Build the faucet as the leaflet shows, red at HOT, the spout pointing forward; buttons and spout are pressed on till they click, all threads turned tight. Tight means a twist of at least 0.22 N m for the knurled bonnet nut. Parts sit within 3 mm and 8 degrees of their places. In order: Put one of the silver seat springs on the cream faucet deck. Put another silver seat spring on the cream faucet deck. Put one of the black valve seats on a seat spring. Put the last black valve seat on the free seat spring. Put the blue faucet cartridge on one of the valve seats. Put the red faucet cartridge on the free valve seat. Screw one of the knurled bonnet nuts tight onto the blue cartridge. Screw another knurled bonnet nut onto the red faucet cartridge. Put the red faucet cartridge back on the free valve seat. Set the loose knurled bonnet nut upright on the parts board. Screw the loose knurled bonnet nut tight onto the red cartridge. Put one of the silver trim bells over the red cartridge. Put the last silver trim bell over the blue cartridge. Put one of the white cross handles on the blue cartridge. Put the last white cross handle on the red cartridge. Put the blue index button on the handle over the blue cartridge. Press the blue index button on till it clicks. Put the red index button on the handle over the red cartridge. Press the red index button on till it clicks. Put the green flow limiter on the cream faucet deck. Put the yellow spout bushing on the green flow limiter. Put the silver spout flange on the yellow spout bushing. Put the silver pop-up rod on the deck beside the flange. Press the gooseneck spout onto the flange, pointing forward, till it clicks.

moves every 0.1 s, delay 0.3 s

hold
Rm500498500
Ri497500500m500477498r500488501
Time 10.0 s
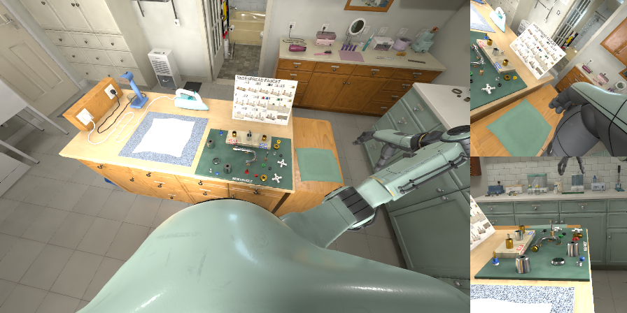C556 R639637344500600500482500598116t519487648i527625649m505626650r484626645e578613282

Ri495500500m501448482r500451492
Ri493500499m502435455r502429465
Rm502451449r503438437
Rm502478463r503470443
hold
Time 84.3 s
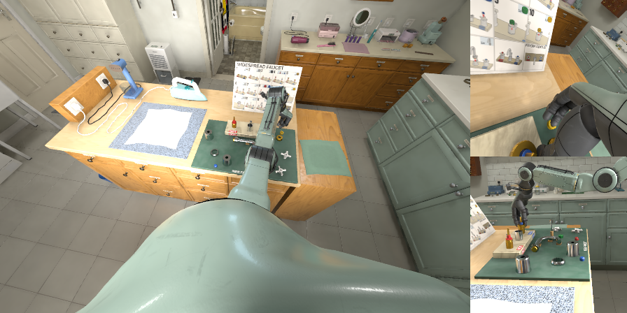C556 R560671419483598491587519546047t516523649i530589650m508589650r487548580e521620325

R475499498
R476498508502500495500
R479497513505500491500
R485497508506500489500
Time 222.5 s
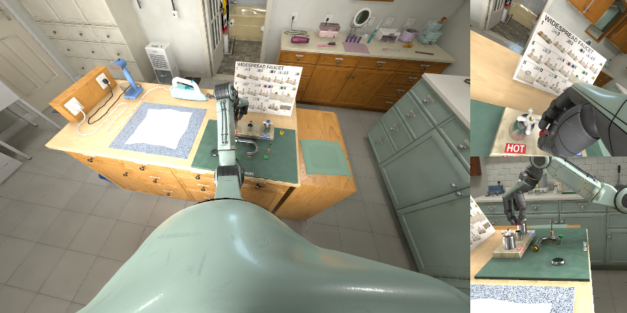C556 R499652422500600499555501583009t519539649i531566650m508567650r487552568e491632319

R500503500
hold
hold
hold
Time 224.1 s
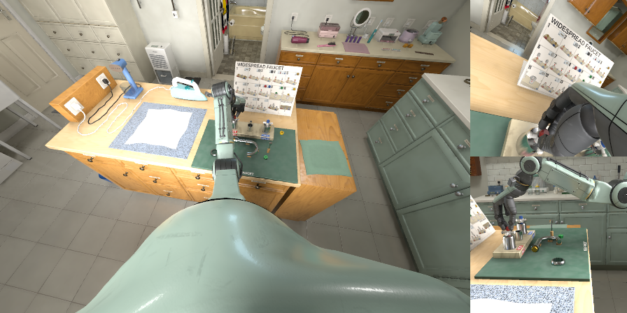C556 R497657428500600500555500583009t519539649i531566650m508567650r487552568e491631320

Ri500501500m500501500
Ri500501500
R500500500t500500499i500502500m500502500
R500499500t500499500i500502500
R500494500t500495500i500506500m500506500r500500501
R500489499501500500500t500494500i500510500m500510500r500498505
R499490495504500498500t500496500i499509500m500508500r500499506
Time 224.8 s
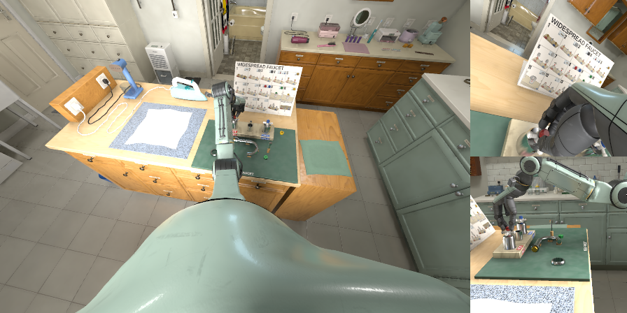C556 R497657428500600500555500583012t519537649i532568650m508569650r487552568e491631320

R497494490506500496500t501500500i499505500m500504500r500499506
R496498485508500494500t501502500r500499506
R496502484508500494500r500498505
R497505487507500495500r500498504
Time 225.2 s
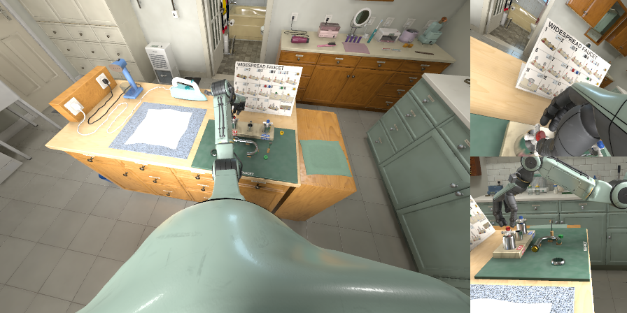C556 R497653426502600504555496583027t519532649i531577650m508578650r487551573e489634317

R498505492505500497500
R500507496503500498500
R500509499r500500501
R500511500
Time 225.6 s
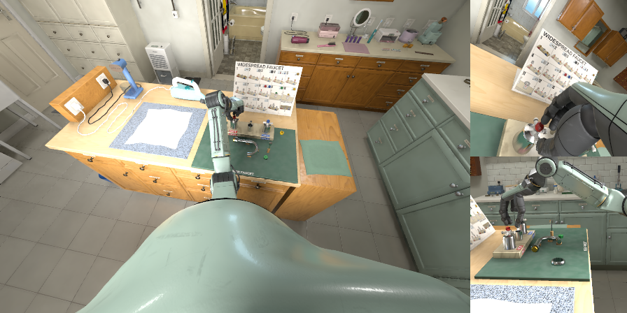C556 R496654421510598515554482582025t520534649i531578650m508578650r487549579e488642308

R500517499
R500521499
R500524500
R500524501
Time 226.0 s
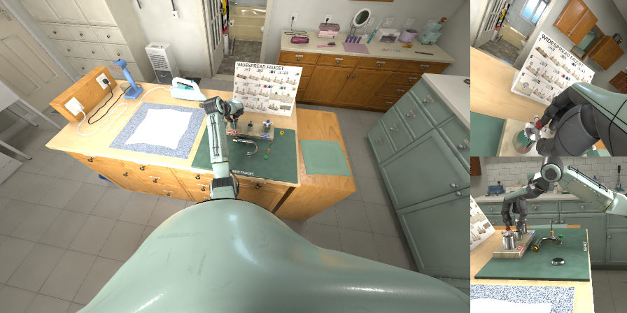C556 R496655421511598519554478581025t520534649i530577650m508578650r487549580e488644307

R500522501
R500515501
R500506501i501500501
R500498501i501499501
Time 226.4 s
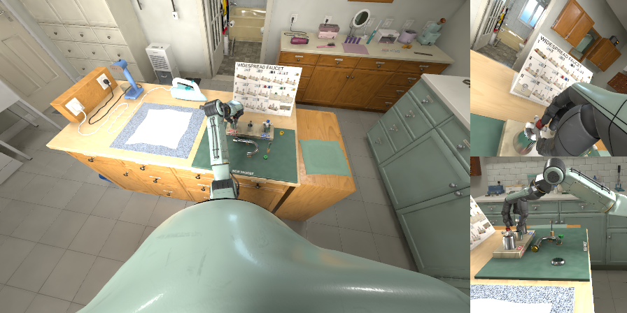C556 R496656422512597522554475581025t520534649i530578649m508578650r487549580e488645306

R500491501
R500491500
R500495499
hold
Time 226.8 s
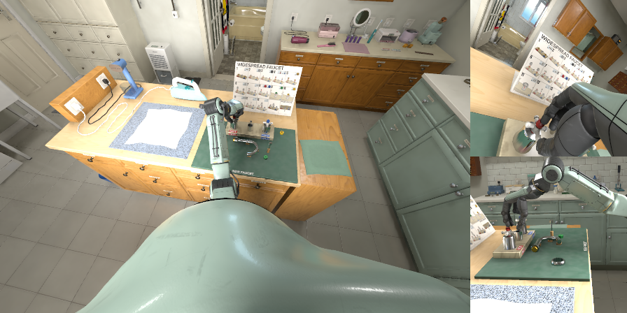C556 R496655420511598518554479581025t520534649i531578650m508578650r487549580e488643307

hold
Ri499501500
Rt500495501i499507501m499496497
Rt499481503i496523503m498482483
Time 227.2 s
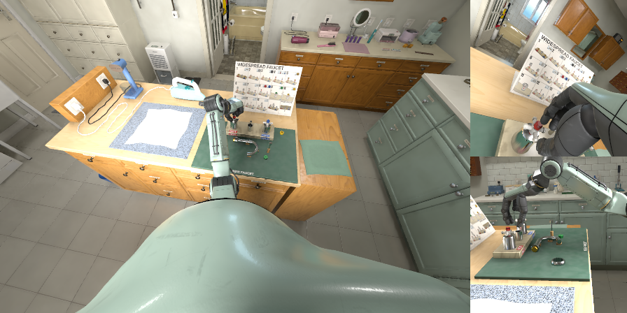C556 R496653420511598517554480582025t520534649i531577651m508578650r487549580e488643308

Rt499465501i495537501m499475462
Rt500460498i492538497m501479448
Rt501470496i493526495m501491462
Ri494512496
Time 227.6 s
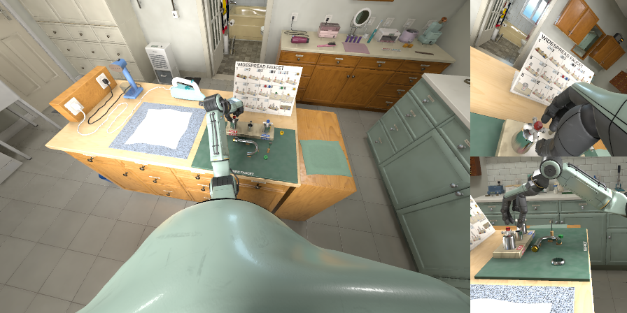C556 R496653420511598517554480582037t519523651i529592653m506566640r487549580e488643308

Rm500500494
Rm500501495
hold
hold
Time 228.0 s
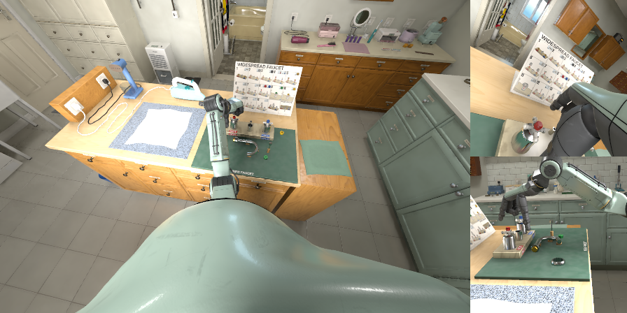C556 R496653420511598517554480582081t520488648i521624649m507551594r487549580e488643308

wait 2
R502499498499502501500t500504501i500499500
R505497496499504501500t500508501i500496501
R510495491499505501500t500511501i500493501
R515494485498507501500t499511500i499493499
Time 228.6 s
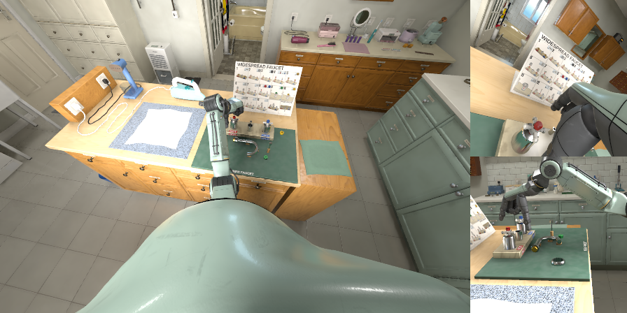C556 R496653420511598517554480582082t520487648i520623649m507552590r487549580e488642308

R519492480497508501500t499511500i499494499
R522491477497508502500t500511500
R524492475498508502500t500510499i500496499
R526494474498508502500t500510493i500493500
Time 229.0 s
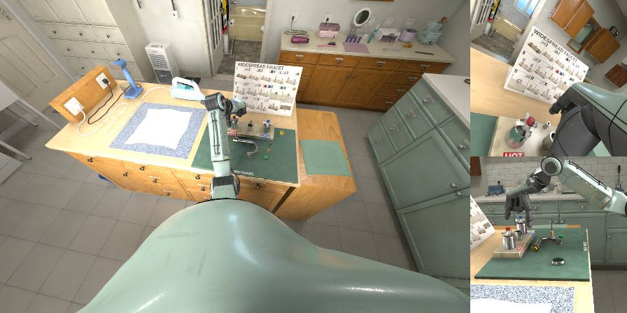C556 R501651415511599513562483577063t520500649i520612652m507552590r487549580e489643307

R526495474497508502500t501511486i500490496
R525495474497508501500t502510483i500489490
R525497474497508501500i502490485
R526499474497508502500t502506492i503491484
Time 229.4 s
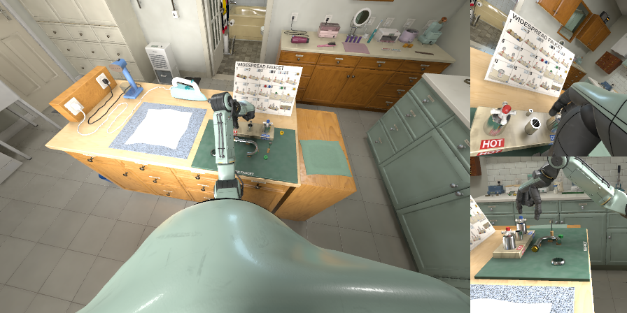C556 R512647404509599510571487569046t519514645i519605650m507552590r487549580e493645305

R526501474498508502500t501507497i502491490
R526503474498509502500i502491495
R525507475498509502500i500497499
R524510476498508502500t500504500i501497500
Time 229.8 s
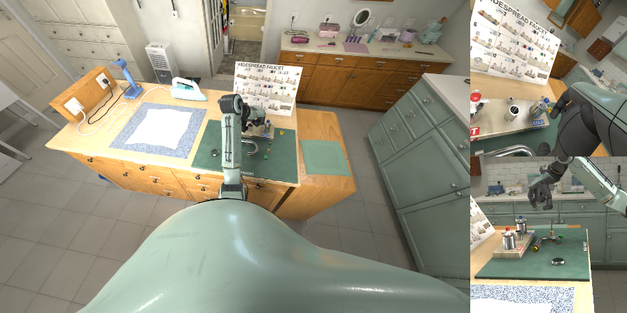C556 R523646392507600506579491560029t522524630i522590633m507552590r487549580e498648301

R523515476498508502500t499497501i500497499
R521518478498507502500t500507497i502486496m500500497r500500497
R518524481498507501500t500500499i500498500m501500500r500499500
R515528485499507501500t501502499i500499500r500500501
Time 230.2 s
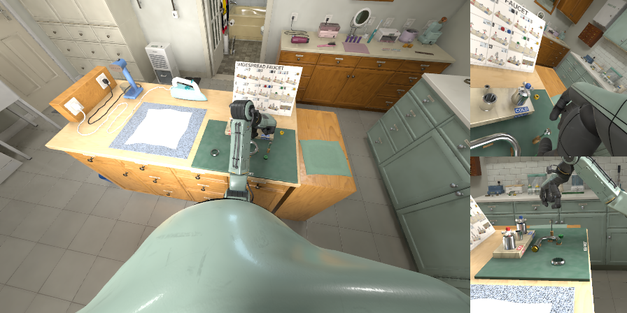C556 R534650381503600503587495550020t522529629i523584631m507552590r487549580e502651295

R511532490499505501500t500500501i499505502m500500502r500500502
R507535494499504501500
R503535497
R501532498500502500500
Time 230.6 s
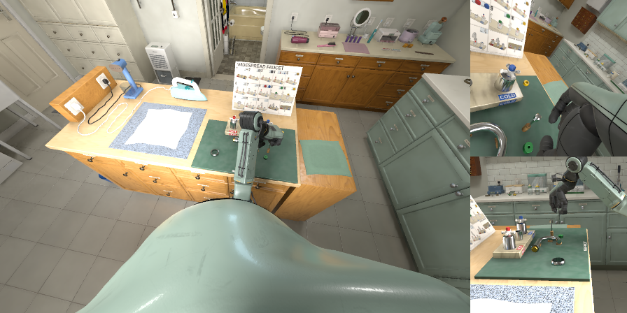C556 R542661373501600501592499540016t522531628i523579630m508552589r487548580e504655287

R500528499
R500523500
R500516500
R500510500
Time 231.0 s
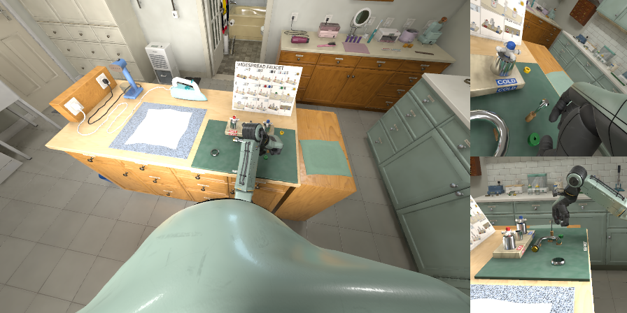C556 R543676372500600500593500537016t522532629i523580630m508552590r487548580e503658281

R500506500
R500504500
hold
hold
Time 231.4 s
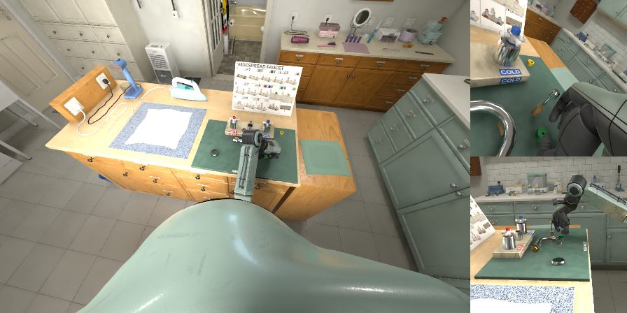C556 R543682372500600500593500537016t522532629i523581630m508552590r487548580e503659279

hold
R499507499
R499513499
R500510500
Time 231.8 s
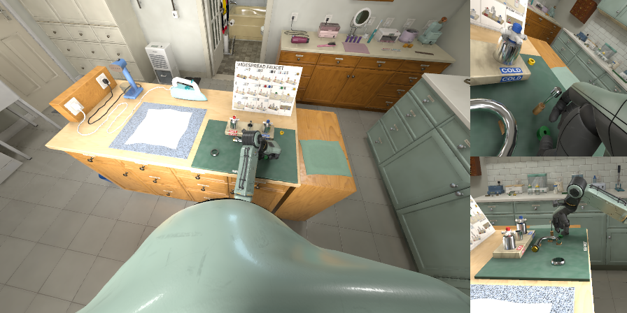C556 R543683372500600500593500537016t522532629i523581630m508552590r487548580e503659278

hold
hold
hold
Rt500503500i500497500
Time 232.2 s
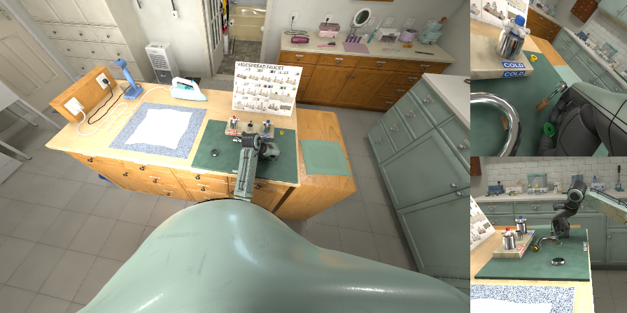C556 R543687372500600500593500537016t522532629i523581630m508552590r487548580e502659277

Rt500505500i500495500
hold
Ri501495500
Ri501495500
Rt500498500i500499500
Rt500500499i500498499m500500498r500500498
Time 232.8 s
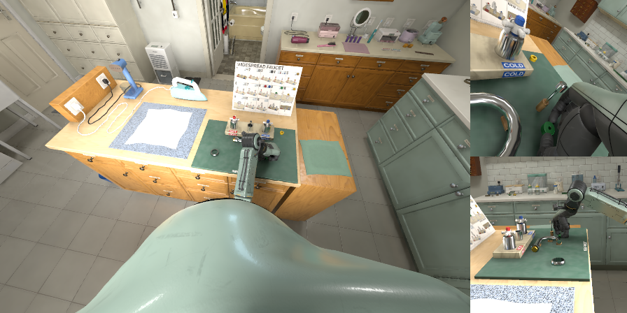C556 R543687372500600500593500537009t522536629i523576631m508552590r487548580e502659277

Rt501502498i500498498m500499496r500500496
R500495500
R500486500t501505499i501496499m500500496r500500496
R500473500m500500496r500500497
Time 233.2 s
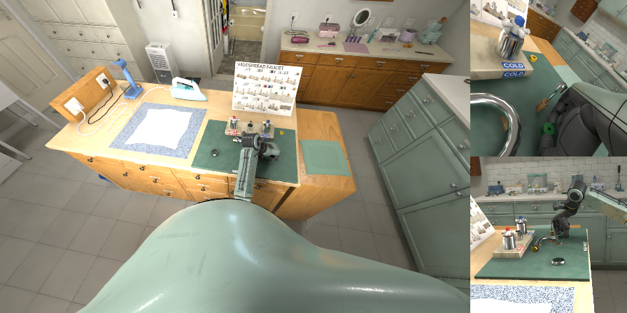C556 R543687372500600500593500537009t522535628i524574630m508552588r487548578e502659277

R500461500m500500496r500500497
R498455505i500496499m500500496r500500497
R494455515i500495498m500500496r500501497
R488464528m500500496r500501497
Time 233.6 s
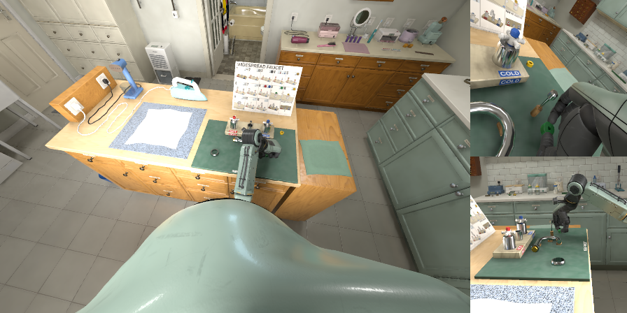C556 R543676372500600500593500537007t522537628i524574630m508552583r487548574e503658281

R483477539
R480489546m500501497r500501497
R479497549
R479503549
